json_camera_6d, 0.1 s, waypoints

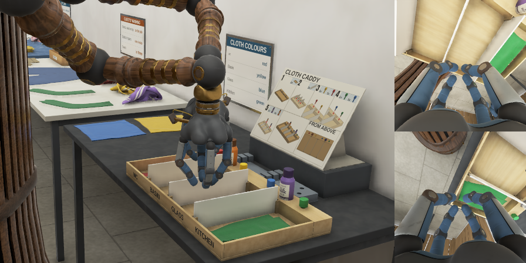R 19 123 1384, -3 96 29, 99 -2 17, 25, tips 0 -27 179, 22 0 179, 0 17 179, -20 0 179. L 23 68 1570, -2 96 28, 99 -2 17, 24, tips 0 17 179, 20 0 179, 0 -27 179, -22 0 179. Base. Camera 1521, 3 -96 -29
{"right": {"position": [0.019, 0.123, 1.384], "rotation": [-0.165, -0.292, 0.942, 0.986, -0.015, 0.168], "gripper": 0.025, "thumb": [0.000, -0.027, 0.179], "index": [0.022, 0.000, 0.179], "middle": [0.000, 0.017, 0.179], "ring": [-0.020, 0.000, 0.179]}, "left": {"position": [0.023, 0.068, 1.570], "rotation": [-0.165, -0.282, 0.945, 0.986, -0.023, 0.165], "gripper": 0.024, "thumb": [0.000, 0.017, 0.179], "index": [0.020, 0.000, 0.179], "middle": [0.000, -0.027, 0.179], "ring": [-0.022, 0.000, 0.179]}, "base": [0.000, 0.000, 0.000]}

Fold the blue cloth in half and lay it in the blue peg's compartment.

{"right": {"position": [0.019, 0.122, 1.385], "rotation": [-0.177, -0.293, 0.940, 0.983, -0.014, 0.181], "gripper": 0.025, "thumb": [0.000, -0.027, 0.179], "index": [0.023, 0.000, 0.179], "middle": [0.000, 0.019, 0.179], "ring": [-0.020, 0.000, 0.179]}, "left": {"position": [0.014, 0.067, 1.570], "rotation": [-0.181, -0.288, 0.940, 0.983, -0.021, 0.182], "gripper": 0.024, "thumb": [0.000, 0.017, 0.179], "index": [0.021, 0.000, 0.179], "middle": [0.000, -0.026, 0.178], "ring": [-0.022, 0.000, 0.179]}, "base": [0.000, 0.000, 0.000]}
